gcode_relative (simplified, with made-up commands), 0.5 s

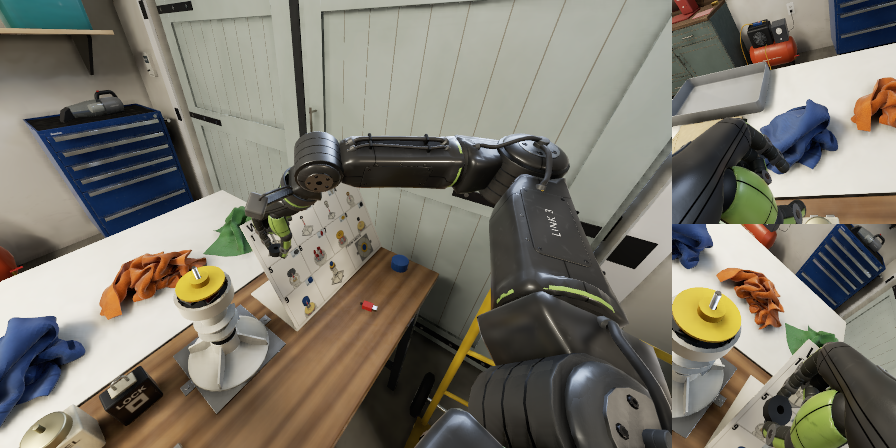R 473 -192 1068, 0 0 -100, 95 31 0, 13, tips 16 26 124, 15 64 126, 7 45 63, -10 42 56, -22 41 51. L 503 247 1063, 20 -27 -94, -82 -57 -1, 18, tips 15 -23 124, 15 -70 126, 6 -43 74, -10 -41 66, -22 -39 60. Base. Head -37 35. Camera 92 -53 1402, 65 -49 -58, -60 -80 0

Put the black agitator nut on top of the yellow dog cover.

T1 G91 G1 X22.0 Y106.5 Z28.3 A-0.2 B-0.1 C26.4 S0.0
T2 G91 G1 X0.0 Y0.3 Z-0.1 A0.0 B0.0 C0.0 S18.6
